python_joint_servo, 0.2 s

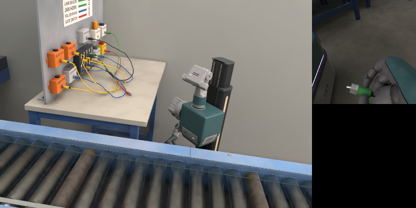R joints -58 1 59 68 113 -86 -74, -104 -340 213, 26 65 -72, 93 -38 0, 2, tips 16 35 105, 20 58 109, 6 45 62, -10 43 56, -22 41 51. Torso joints 231. Base. Camera 1139 989 1486, -56 -71 -43, -81 58 9
arm.servo_j([-1.005, 0.010, 1.035, 1.195, 1.976, -1.498, -1.295])
arm.gripper.move(0.002)
arm.move_thumb(0.016, 0.035, 0.105)
arm.move_index(0.020, 0.058, 0.109)
arm.move_middle(0.006, 0.045, 0.062)
arm.move_ring(-0.010, 0.043, 0.056)
arm.move_little(-0.022, 0.041, 0.051)
torso.move(0.231)
base.move(0.000, 0.000, 0.000)

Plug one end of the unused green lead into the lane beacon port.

arm.servo_j([-0.994, 0.015, 1.030, 1.173, 1.973, -1.498, -1.308])
arm.gripper.move(0.000)
arm.move_thumb(0.019, 0.049, 0.099)
arm.move_index(0.021, 0.044, 0.100)
arm.move_middle(0.007, 0.045, 0.063)
torso.move(0.256)
